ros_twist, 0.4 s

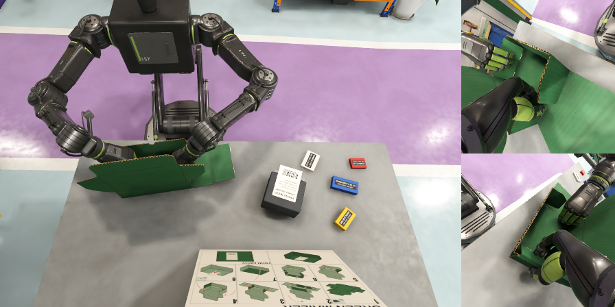R 531 -96 849, 3 -22 -98, -8 97 -22, 27, tips 16 23 124, 21 63 124, 4 67 124, -13 66 122, -27 68 110. L 557 117 820, 34 9 -94, 15 98 14, 0, tips 16 -41 124, 19 -56 124, 4 -50 124, -12 -50 122, -27 -52 109. Base. Camera 922 245 1657, -46 3 -89, 4 100 2

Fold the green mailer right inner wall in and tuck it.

right_twist: {linear: {x: 0.001, y: -0.003, z: -0.012}, angular: {x: -0.01, y: 0.00, z: -0.01}}
right_gripper: {position: 0.012}
right_thumb: {thumb_x: -0.002, thumb_y: 0.004, thumb_z: -0.004}
right_index: {index_x: 0.000, index_y: -0.004, index_z: -0.002}
right_middle: {middle_x: 0.000, middle_y: -0.001, middle_z: -0.001}
right_ring: {ring_x: 0.000, ring_y: 0.000, ring_z: 0.000}
right_little: {little_x: 0.000, little_y: 0.000, little_z: 0.000}
left_twist: {linear: {x: 0.000, y: 0.001, z: 0.000}, angular: {x: 0.00, y: 0.00, z: 0.00}}
left_gripper: {position: 0.000}
left_thumb: {thumb_x: 0.000, thumb_y: 0.000, thumb_z: 0.000}
left_index: {index_x: 0.000, index_y: 0.000, index_z: 0.000}
left_middle: {middle_x: 0.000, middle_y: 0.000, middle_z: 0.000}
left_ring: {ring_x: 0.000, ring_y: 0.000, ring_z: 0.000}
left_little: {little_x: 0.000, little_y: 0.000, little_z: 0.000}
cmd_vel: {linear: {x: 0.000, y: 0.000}, angular: {z: 0.000}}
